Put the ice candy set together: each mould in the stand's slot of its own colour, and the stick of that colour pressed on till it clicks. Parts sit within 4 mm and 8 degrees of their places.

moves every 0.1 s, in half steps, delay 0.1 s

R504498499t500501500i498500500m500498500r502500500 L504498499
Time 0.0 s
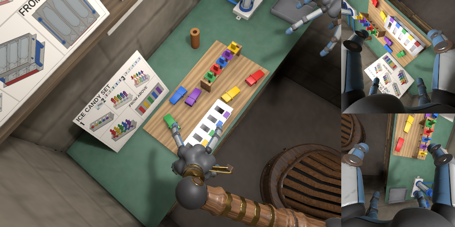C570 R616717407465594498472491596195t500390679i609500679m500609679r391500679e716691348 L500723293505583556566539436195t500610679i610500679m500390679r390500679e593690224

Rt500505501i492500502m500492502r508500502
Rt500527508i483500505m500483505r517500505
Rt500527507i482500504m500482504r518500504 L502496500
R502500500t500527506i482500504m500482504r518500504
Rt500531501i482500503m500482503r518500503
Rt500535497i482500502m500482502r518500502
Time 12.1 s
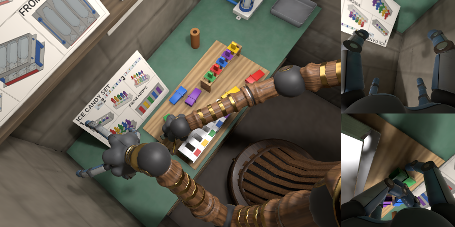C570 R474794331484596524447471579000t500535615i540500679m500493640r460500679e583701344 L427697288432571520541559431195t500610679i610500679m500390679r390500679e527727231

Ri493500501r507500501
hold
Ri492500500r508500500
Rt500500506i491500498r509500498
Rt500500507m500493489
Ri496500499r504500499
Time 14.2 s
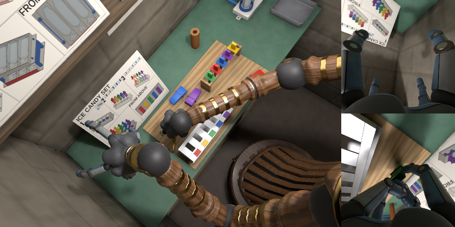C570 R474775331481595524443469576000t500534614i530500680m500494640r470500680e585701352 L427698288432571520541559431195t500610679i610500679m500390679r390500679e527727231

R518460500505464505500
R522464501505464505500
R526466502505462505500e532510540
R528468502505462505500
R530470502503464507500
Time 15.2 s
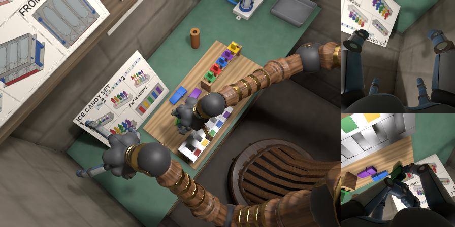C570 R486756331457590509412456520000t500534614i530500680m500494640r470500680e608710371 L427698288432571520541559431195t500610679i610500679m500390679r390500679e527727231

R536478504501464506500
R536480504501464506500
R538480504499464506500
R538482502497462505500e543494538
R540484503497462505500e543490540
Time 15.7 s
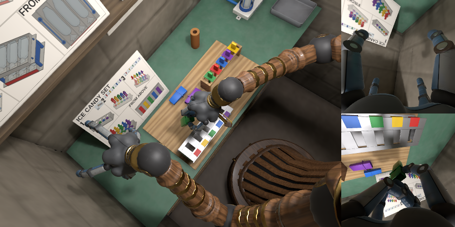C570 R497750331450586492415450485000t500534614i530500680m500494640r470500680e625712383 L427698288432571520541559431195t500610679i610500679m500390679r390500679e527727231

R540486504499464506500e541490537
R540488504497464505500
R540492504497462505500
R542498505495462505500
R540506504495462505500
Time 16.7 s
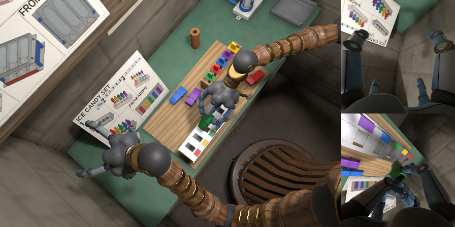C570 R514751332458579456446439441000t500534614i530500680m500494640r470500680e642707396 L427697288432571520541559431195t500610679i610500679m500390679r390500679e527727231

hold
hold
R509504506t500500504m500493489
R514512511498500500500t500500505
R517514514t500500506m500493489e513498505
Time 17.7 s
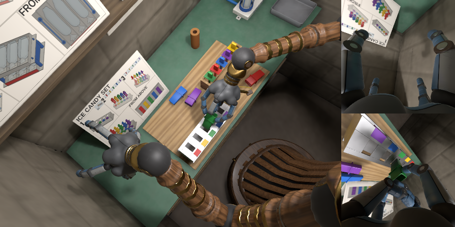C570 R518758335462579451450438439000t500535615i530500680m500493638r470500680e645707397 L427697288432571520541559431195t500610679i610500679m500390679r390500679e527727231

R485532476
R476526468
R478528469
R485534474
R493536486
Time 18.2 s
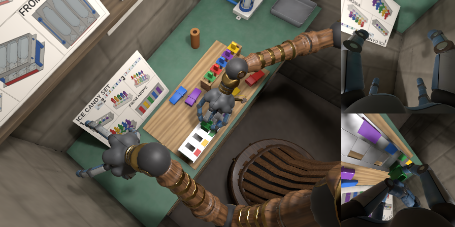C570 R513767329463579451450438439000t500535615i530500680m500493639r470500680e639710392 L427698288432571520541559431195t500610679i610500679m500390679r390500679e527727231

R499532494
R502518498
hold
hold
hold
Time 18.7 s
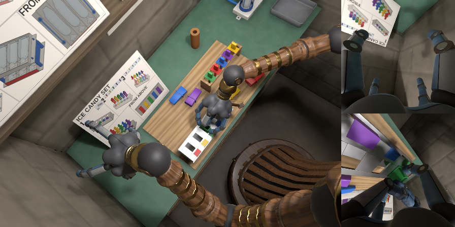C570 R511774327462579451450438439000t500535615i530500680m500493639r470500680e638712389 L427697288432571520541559431195t500610679i610500679m500390679r390500679e527727231

Rt500499505i507500499m500493490r493500499
hold
Ri507500499r493500499
Rt500499506i506500500r494500500
Rm500493490
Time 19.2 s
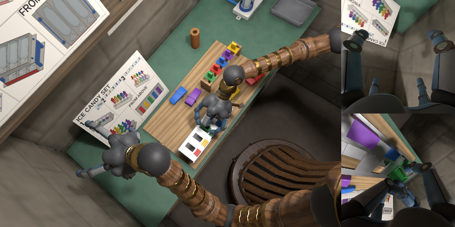C570 R511774327462579451450438439000t500535615i537500679m500493639r464500679e638712389 L427698288432571520541559431195t500610679i610500679m500390679r390500679e527727231

Rt500499507
Rm500493490
hold
hold
R509478506t500499505
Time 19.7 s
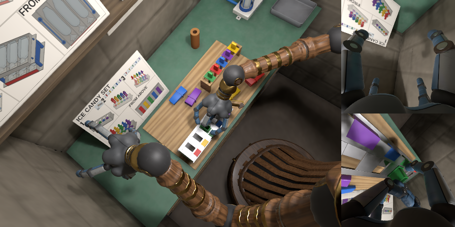C570 R511774327462579451450438439000t500535615i540500679m500493640r460500679e638712389 L427698288432571520541559431195t500610679i610500679m500390679r390500679e527727231

R514456513e510488521
R524442523500502500500e518482528
R534440532500504500500e528482531
R550452552502506498500t500500506m500493489
R564470565503506497500t500500507
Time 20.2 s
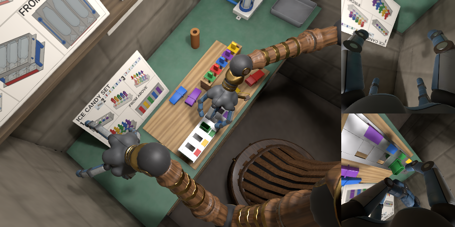C570 R517761333461579453449439440000t500535615i540500679m500493639r460500679e643709395 L427698288432571520541559431195t500610679i610500679m500390679r390500679e527727231

R571486570501504496500
R574496573500504498500
R574502573503506497500
R573508571503506497500t500499505
R573512571503506497500m500493490e575480514
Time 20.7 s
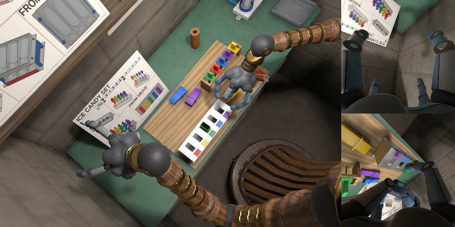C570 R536759353460581457444441442000t500535615i540500679m500493639r460500679e665707400 L427697288432571520541559431195t500610679i610500679m500390679r390500679e527727231

R572516573503506497500
R572518573503504497500t500499506m500493490
R571520570503504497500
R571526568503506497500t500500507m500493490
R569530568503506497500
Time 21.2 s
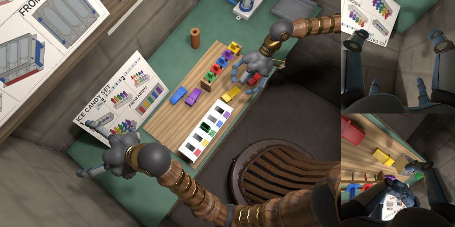C570 R557765375459583462439444444000t500535615i540500679m500493639r460500679e690701400 L427697288432571520541559431195t500610679i610500679m500390679r390500679e527727231

R567534568500506498500m500493490
R564538565502506498500t500499507
R556544555503506497500t500499505
R544548544503506497500
R527546526502504498500
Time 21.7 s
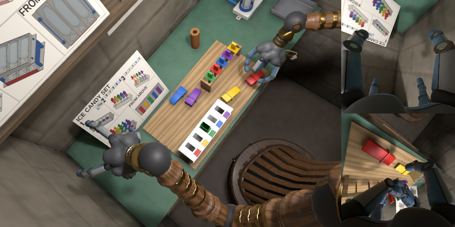C570 R572775390458584466435446446000t500535615i540500679m500493639r460500679e702699397 L427697288432571520541559431195t500610679i610500679m500390679r390500679e527727231

R512538511
R502520500500502498500t500499507
R500506498
hold
hold
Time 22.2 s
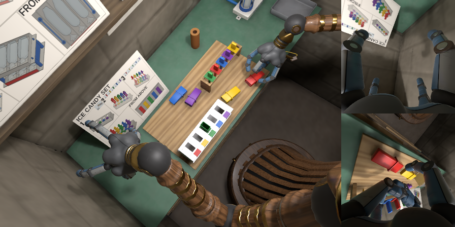C570 R574782393458585467434447447000t500535615i540500679m500493639r460500679e703700395 L427697288432571520541559431195t500610679i610500679m500390679r390500679e527727231

R497508493502500500500
R494520491t500499505
R492530490
R491536492
R491534492
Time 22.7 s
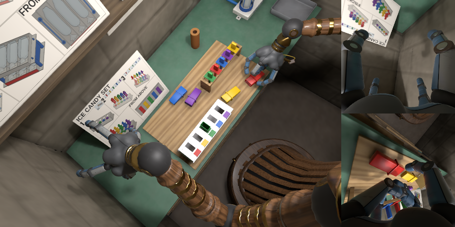C570 R573788391458585467434447447000t500534615i540500679m500493639r460500679e702702394 L427697288432571520541559431195t500610679i610500679m500390679r390500679e527727231

R495530493t500500506m500493489
R497520495t500500507
R499512496
hold
R500500498
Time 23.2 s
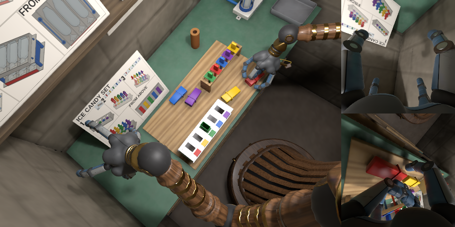C570 R571794390458585467434447447000t500535615i540500679m500493639r460500679e699705392 L427697288432571520541559431195t500610679i610500679m500390679r390500679e527727231

Rt500499505
hold
Ri493500501r508500501
Rt500499506
Ri492500500r509500499
Rt500500507i492500499r508500499
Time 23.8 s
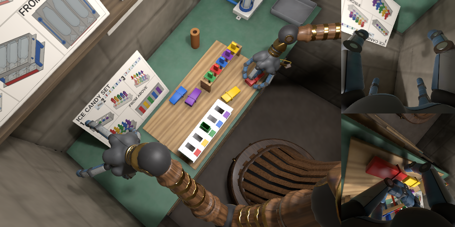C570 R571794390458585467434447447000t500535615i534500680m500493639r468500680e699705392 L427697288432571520541559431195t500610679i610500679m500390679r390500679e527727231

Rr505500499
Ri495500499
Ri493499498r505499498
Rt500499505i491499497r507499497
Ri489499496r509499496
Ri487499494r511500495
Rt500499506i486499494r513500495
Ri486499493r514501493
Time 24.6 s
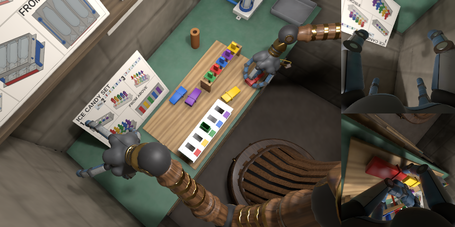C570 R571794390458585467434447447000t500535615i529500680m500493639r471500680e699705392 L427697288432571520541559431195t500610679i610500679m500390679r390500679e527727231

hold
R502496498t500499503i499501499m500499498r502500499
R502476498i499500500r501500500
R502452498
R500428498t500499501m500499499
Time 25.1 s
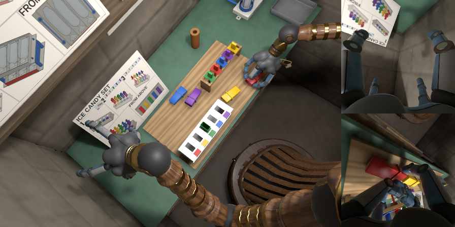C570 R571792390458585467434447447000t500534615i530500680m500493640r470500680e699704393 L427697288432571520541559431195t500610679i610500679m500390679r390500679e527727231

R499412496m500499498
R485406484500498500500
R471412465498496502500
R452426447498494502500
R441440432498494502500
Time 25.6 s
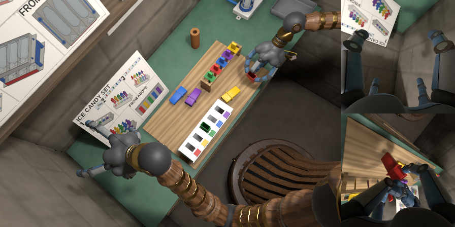C570 R568770387458585467435447446000t500534614i530499680m500493640r470500680e700699398 L427697288432571520541559431195t500610679i610500679m500390679r390500679e527727231

R434450425498494502500
R433456422497494503500
R433460422497494503500e424510512
R433462422497496503500
R433464422497496503500
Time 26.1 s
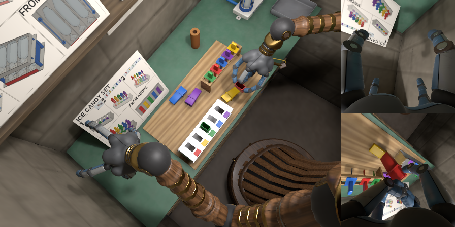C570 R550756367459584463438445444000t500534614i530499680m500494640r470500680e682701403 L427697288432571520541559431195t500610679i610500679m500390679r390500679e527727231

R433468420497494503500
R431472420
R431474422499496504500
R431476420497494503500
R431478420497496503500
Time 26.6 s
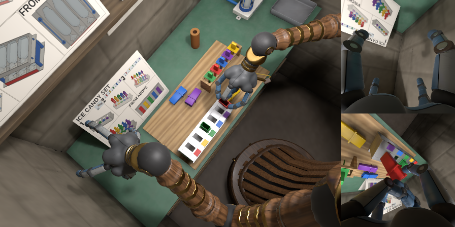C570 R530748345460582460442443442000t500534614i530499680m500494640r470500680e658705402 L427698288432571520541559431195t500610679i610500679m500390679r390500679e527727231

R431482420497496503500e405496484
R431484420499496504500e406492482
R429488421499496504500e407492476
R429494419497496503500e410492471
R431502422497496505500e413492465
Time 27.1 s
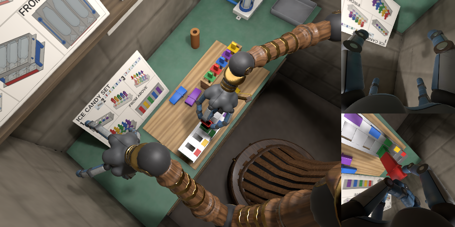C570 R510743323461581456445442440000t500534614i530499680m500494640r470500680e630703397 L427698288432571520541559431195t500610679i610500679m500390679r390500679e527727231

R432510424497496505500
R440524434499496504500
R452536447499496504500
R470540467
R486536487499500504500
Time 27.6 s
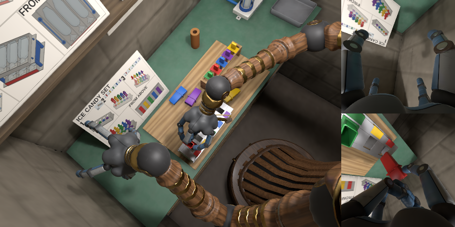C570 R491749301463580453449440438000t500534614i530499680m500494640r470500680e608702384 L427698287432571520541559431195t500610679i610500679m500390679r390500679e527727231

R498522498499500504500
hold
hold
hold
R505502505t500500506m500493489
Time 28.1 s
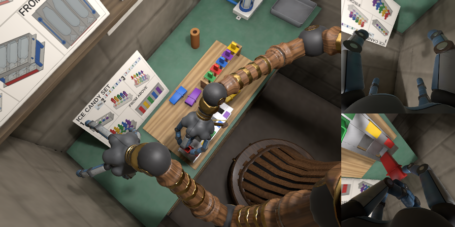C570 R490754301462579452450439439000t500534614i530499680m500494641r470500680e609703383 L427697288432571520541559431195t500610679i610500679m500390679r390500679e527727231

R507506508498502500500
R507508506m500492489
R505510503500500500500t500500506
R505522503m500492489e498498500
R505534505t500500507
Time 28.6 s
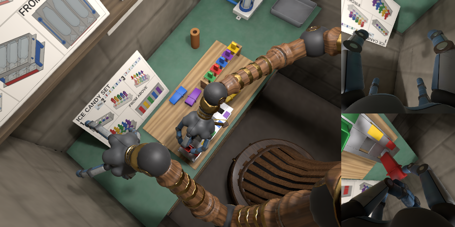C570 R491756302461579452450438439000t500535615i530499680m500493640r470500680e611705383 L427697288432571520541559431195t500610679i610500679m500390679r390500679e527727231

R512540511
R517538516
R517538516
R514540513
R509540506
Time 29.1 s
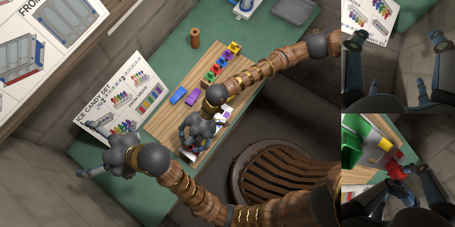C570 R493766305461579452450438439000t500535615i530499680m500493639r470500680e615708382 L427698288432571520541559431195t500610679i610500679m500390679r390500679e527727231

R506532501
R502518500
hold
hold
R504498499
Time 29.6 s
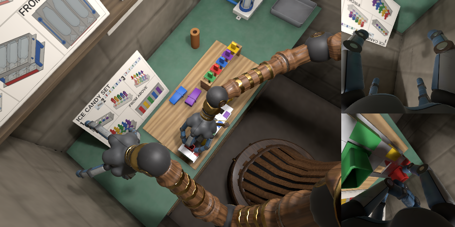C570 R494774306462579452450438439000t500535615i530500680m500493639r470500680e617710380 L427698287432571520541559431195t500610679i610500679m500390679r390500679e527727231

Ri507500500r493500500
Ri507500499r493500499
Rt500499505i507500499r493500499
Ri508500499r492500499
Ri509500500r491500500
